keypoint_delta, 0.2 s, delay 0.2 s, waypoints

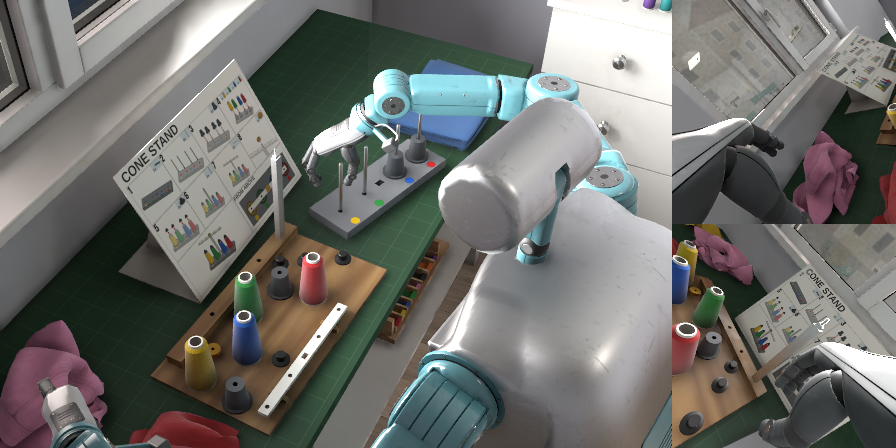R -3 1134 1322, -1 100 0, -100 -1 6, 42, tips 15 18 124, 24 75 125, 6 75 125. L -348 1038 690, -19 93 31, 53 36 -77, 96, tips 15 12 123, 21 -106 124, 4 -106 125. Base. Camera 2034, 0 69 73, 100 0 0

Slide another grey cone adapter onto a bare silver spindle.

R429550400501500530503500470t500500500i501499500m500499500 L500500499499501502499500501 B500500500
